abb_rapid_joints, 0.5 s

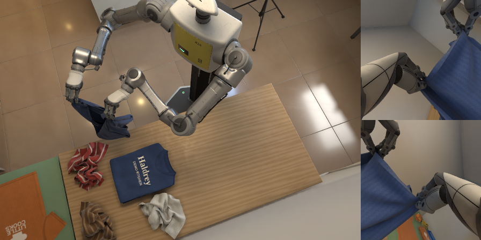R joints 10 55 -11 121 41 -28 4, 662 -334 1225, 68 18 -72, 57 50 66, 0, tips 17 40 135, 27 52 135, 6 53 136, -11 51 131. L joints 66 8 -82 101 -15 -106 81, 611 -140 1223, 67 17 -72, -74 16 -65, 0, tips 17 -39 134, 27 -55 136, 6 -56 137, -11 -51 131. Torso joints 931. Base. Camera 757 414 2459, -26 -20 -94, -61 79 0
T_ROB_R: MoveAbsJ [10.1,55.0,-11.3,120.7,40.7,-28.4,4.5], vmax, fine, tool0;
T_ROB_R: g_MoveTo 0.0;
T_ROB_R: Set_thumb [16.7,39.6,134.5];
T_ROB_R: Set_index [26.8,52.3,135.1];
T_ROB_R: Set_middle [6.4,52.8,135.6];
T_ROB_R: Set_ring [-11.2,51.1,131.2];
T_ROB_L: MoveAbsJ [66.3,8.2,-82.4,100.7,-14.9,-106.4,81.2], vmax, fine, tool0;
T_ROB_L: g_MoveTo 0.1;
T_ROB_L: Set_thumb [16.7,-39.3,134.5];
T_ROB_L: Set_index [26.8,-54.7,136.0];
T_ROB_L: Set_middle [6.2,-56.5,136.6];
T_ROB_L: Set_ring [-11.3,-51.2,131.4];
Set_torso [931.3];
Set_base [0.0,0.0,0.0];

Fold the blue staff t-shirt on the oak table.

T_ROB_R: MoveAbsJ [13.7,41.7,-11.7,122.7,23.7,-40.8,9.7], vmax, fine, tool0;
T_ROB_R: Set_thumb [19.1,62.7,125.5];
T_ROB_R: Set_index [21.5,39.5,129.8];
T_ROB_R: Set_middle [6.0,46.5,132.1];
T_ROB_R: Set_ring [-11.2,51.0,131.1];
T_ROB_L: MoveAbsJ [66.1,19.2,-82.4,106.6,-14.4,-95.7,81.3], vmax, fine, tool0;
T_ROB_L: g_MoveTo 0.0;
T_ROB_L: Set_thumb [19.3,-62.3,125.9];
T_ROB_L: Set_index [22.0,-40.1,130.0];
T_ROB_L: Set_middle [5.4,-46.8,132.2];
T_ROB_L: Set_ring [-11.3,-51.1,131.4];
Set_base [0.0,0.1,0.0];
